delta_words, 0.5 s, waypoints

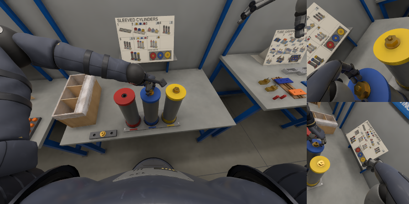R 359 137 379, 0 100 -1, -70 1 71, 96, tips 15 -32 111, 21 124 112, 4 125 112, -12 126 109, -30 121 88. L -17 434 381, 0 100 0, -34 0 -94, 42, tips 16 -18 125, 24 -75 125, 6 -75 126, -10 -40 66, -21 -39 60. Base. Head 0 55. Camera 1505, 0 82 57, 100 0 0

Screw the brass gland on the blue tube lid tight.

R right 1 tipaway 0t500500500m500500500r500500500l500500500 L right 1 away 1 ccw 56 close 1t500500500i500501500r500500500l500500500 B500500500
